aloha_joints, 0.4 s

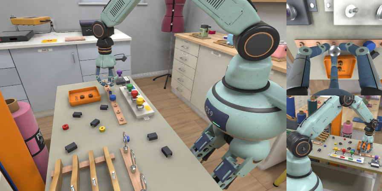R joints 31 41 85 6 46 -101, 475 -296 53, 1 0 -100, 40 91 0, 27, tips 0 -21 146, 19 11 146, -19 11 146. Torso joints 271. Base. Camera 507 478 412, -23 -84 -50, -96 26 1
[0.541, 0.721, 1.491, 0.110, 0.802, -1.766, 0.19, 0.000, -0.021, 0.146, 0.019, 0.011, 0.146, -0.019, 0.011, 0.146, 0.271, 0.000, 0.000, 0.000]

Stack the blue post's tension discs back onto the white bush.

[0.578, 0.547, 1.732, 0.124, 0.741, -1.818, 0.09, 0.000, -0.017, 0.144, 0.013, 0.008, 0.143, -0.012, 0.006, 0.143, 0.271, 0.000, 0.000, 0.000]
